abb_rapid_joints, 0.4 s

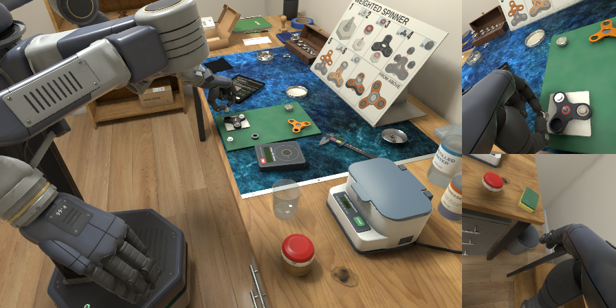R joints 11 100 89 124 -65 -100 -112, 267 -471 187, 0 0 -100, 94 -34 0, 96, tips 15 -12 123, 21 106 124, 4 106 125, -13 107 122, -28 104 102. L joints 34 26 -75 111 -15 -102 77, 462 126 51, 16 -6 -99, -79 -60 -9, 2, tips 18 -34 106, 19 -57 108, 7 -45 64, -10 -41 57, -22 -41 52. Torso joints 503. Base. Camera 429 -732 594, 3 76 -65, 100 -9 -5
T_ROB_R: MoveAbsJ [10.5,100.0,89.4,123.7,-64.8,-100.0,-112.3], vmax, fine, tool0;
T_ROB_R: g_MoveTo 96.0;
T_ROB_R: Set_thumb [15.0,-12.0,123.1];
T_ROB_R: Set_index [21.1,105.7,124.2];
T_ROB_R: Set_middle [4.0,106.3,125.3];
T_ROB_R: Set_ring [-12.5,106.7,121.6];
T_ROB_R: Set_little [-28.2,104.4,102.2];
T_ROB_L: MoveAbsJ [34.0,25.9,-75.0,111.0,-15.2,-101.7,77.4], vmax, fine, tool0;
T_ROB_L: g_MoveTo 1.7;
T_ROB_L: Set_thumb [17.9,-34.2,106.3];
T_ROB_L: Set_index [18.8,-57.2,108.1];
T_ROB_L: Set_middle [6.5,-44.6,64.1];
T_ROB_L: Set_ring [-9.7,-41.4,57.4];
T_ROB_L: Set_little [-21.8,-41.0,52.0];
Set_torso [502.7];
Set_base [0.0,0.0,0.0];

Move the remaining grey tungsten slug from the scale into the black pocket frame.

T_ROB_R: MoveAbsJ [10.6,100.0,89.4,123.6,-64.8,-100.0,-112.3], vmax, fine, tool0;
T_ROB_L: MoveAbsJ [29.1,26.7,-73.1,109.7,-15.8,-104.4,81.2], vmax, fine, tool0;
T_ROB_L: g_MoveTo 0.0;
T_ROB_L: Set_thumb [18.6,-38.8,104.4];
T_ROB_L: Set_index [19.5,-53.0,106.0];
T_ROB_L: Set_middle [6.6,-44.7,64.1];
T_ROB_L: Set_ring [-9.8,-40.9,58.0];
T_ROB_L: Set_little [-21.2,-40.2,52.5];
Set_base [-0.1,0.2,0.0];
